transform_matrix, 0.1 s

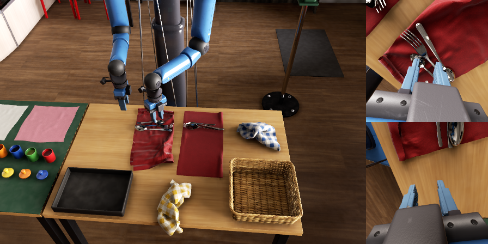R 323 -175 85, 1 0 -100, 100 0 1, 41. L 389 0 69, 0 0 -100, 69 -72 0, 30. Base. Camera 1457 268 1156, -69 -9 -72, -10 99 -3
right matrix: 0.000 1.000 0.006 0.323 1.000 0.000 -0.001 -0.175 -0.001 0.006 -1.000 0.085; gripper: 0.041
left matrix: 0.722 0.692 0.002 0.389 0.692 -0.722 -0.002 0.000 0.001 0.003 -1.000 0.069; gripper: 0.030
base: 0.000 0.000 0.000

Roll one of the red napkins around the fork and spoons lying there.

right matrix: 0.000 1.000 0.005 0.317 1.000 0.000 0.002 -0.162 0.002 0.005 -1.000 0.082
left matrix: 0.929 0.370 0.001 0.379 0.370 -0.929 -0.002 0.011 0.000 0.002 -1.000 0.071; gripper: 0.032
